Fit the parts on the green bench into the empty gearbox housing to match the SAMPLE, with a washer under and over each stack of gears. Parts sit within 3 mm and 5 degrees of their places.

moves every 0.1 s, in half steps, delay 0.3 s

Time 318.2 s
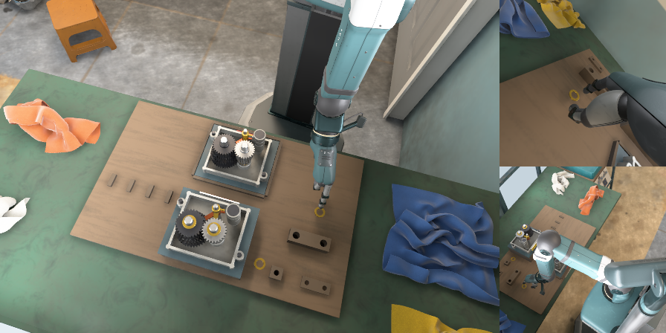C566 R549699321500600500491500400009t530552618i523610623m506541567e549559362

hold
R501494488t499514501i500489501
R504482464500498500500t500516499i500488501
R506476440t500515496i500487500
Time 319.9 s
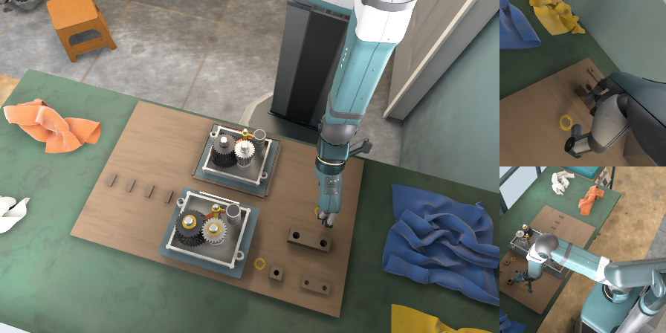C566 R551699304500600500494500400025t516519607i516576608m506544575e551563360

R500544500m500500501
R500532500
R500518500
hold
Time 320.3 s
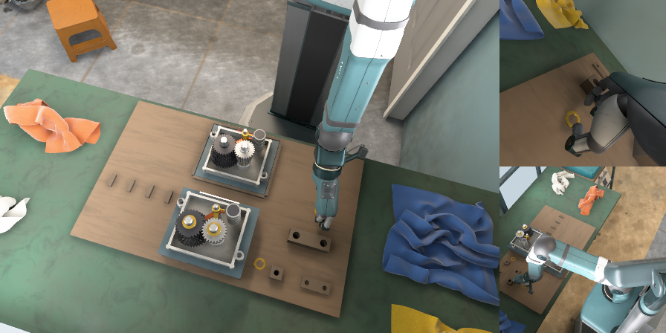C566 R551707303500600500494500400023t516521606i517573607m506544574e550569358

hold
R500502500t501505500i500496501
hold
Ri501496501
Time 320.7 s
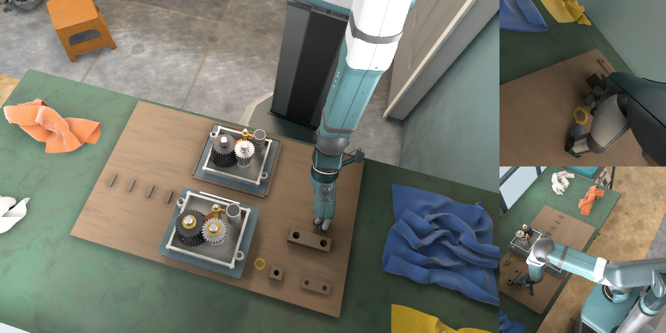C566 R551711303500600500494500400024t516520606i517574607m506544574e550573356

Rt500503500i500495500
hold
Ri500495500
Rt500502500i500496501
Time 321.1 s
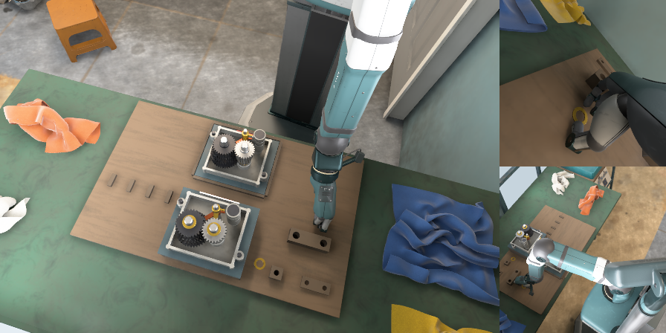C566 R551711303500600500494500400017t517524606i517570607m506544574e550573356

Rt500503500i500496501
Rt500499500i500500501
R500504502t500502499i500498499m500500499
Rt500503498i500497498m500500497
Rt501504499i501496499
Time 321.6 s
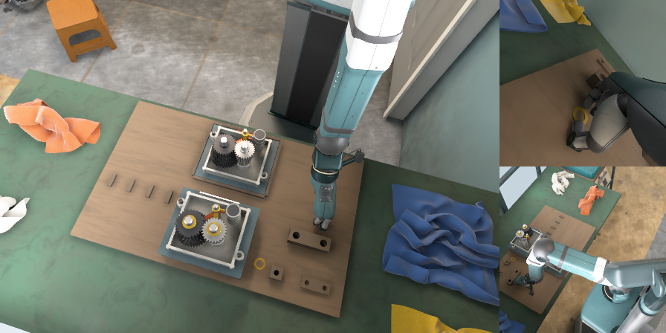C566 R551711303500600500494500400013t517526607i517565608m506544574e550573356

Rm500500497
Rt500503499m500500497
Rm500500497
R500502502t500504498i501494498m500500497
R500496502t500508497i501491496m500500497
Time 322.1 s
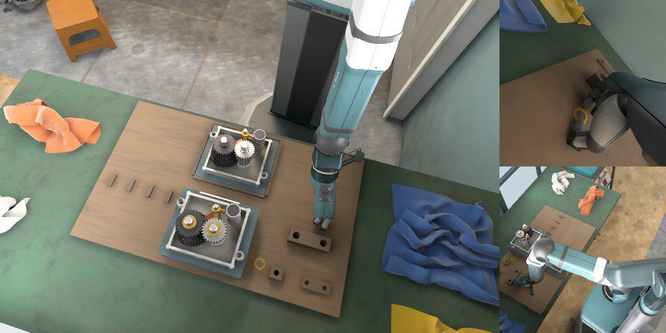C566 R551711303500600500494500400013t517527607i518565608m506544571e550573356

R500486502t501511495i502488494m500500497
R498470502m500500497
R491456504500502500500t500510496i502489495m500500497
R474442517500506500500t499506497i501492497m500501498
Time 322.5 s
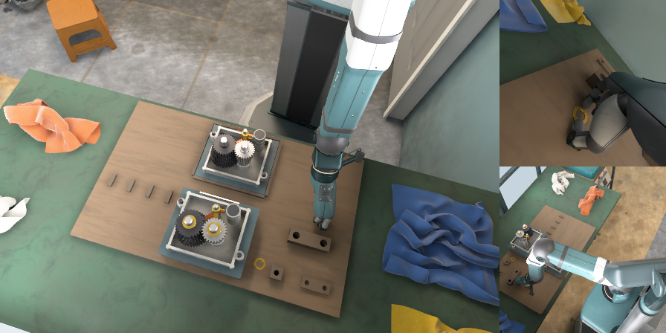C566 R551711303500600500493500400013t518527607i518565608m507544567e550573356

R456430529500510500500t499505498i501493498m500501498
R437428541500514500500t499506497i501492497
R425434549502518500500t500507497i502491496
R416444555502520500500t500508496i502490495
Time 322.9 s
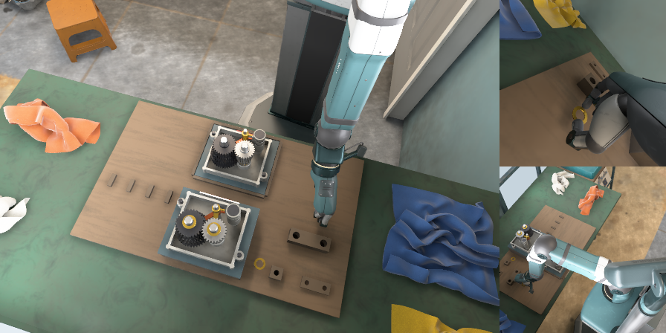C566 R548702305500600500492500400013t518527607i517565608m507544564e549565359

R411452556502522500500t500509496i502489495
R409456557500524500500t500510495i502488494
R409456559500524500500t500512495i502487493
R408456561502524500500
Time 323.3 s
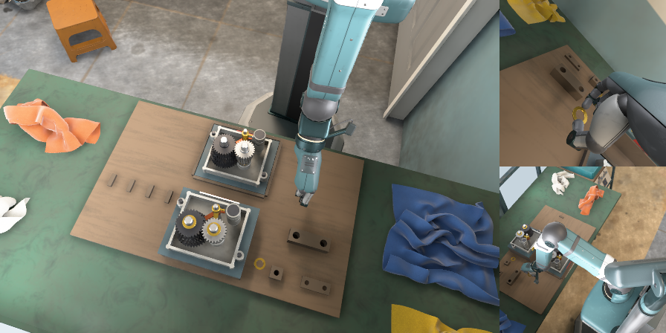C566 R535689314500600500480500402013t518527607i518565608m507545563e541552368

R409458559502524500500
R411464558502524500500
R418470553502522500500
R438490539500516500500
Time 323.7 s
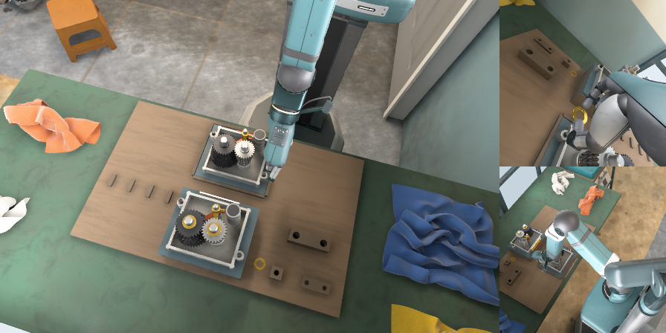C566 R517680326500600499464500407013t517527607i517565608m507545563e533542377

R462510524500510500500
R481516510t500510495i502488494
Rt500506497i502492496
Rt499505498i501493497
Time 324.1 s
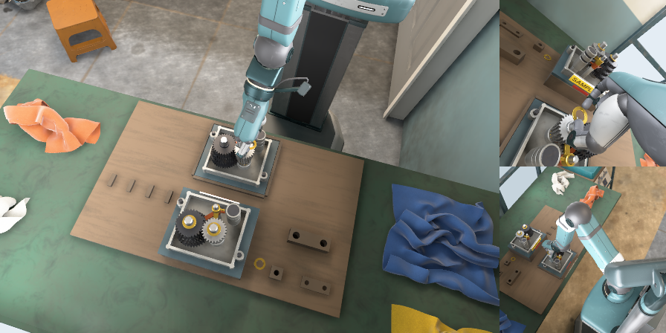C566 R502674336500600500450500413013t517527607i517565608m507545563e526537386

hold
R498500502500500500500
Rt500505497
hold
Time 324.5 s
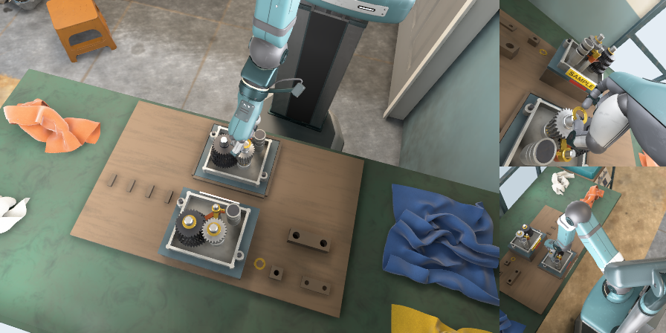C566 R500676337500600500449500414013t517527607i518565608m507545563e524539385

hold
R498500500
hold
hold
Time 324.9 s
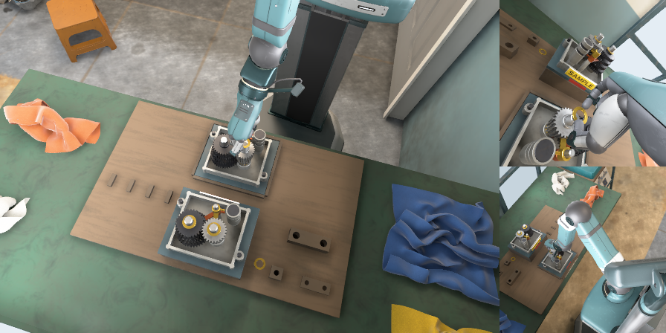C566 R500676337500600500449500414013t517527607i517565608m507545563e524539385

hold
R502506502
R502512502
R502514502
R500510500
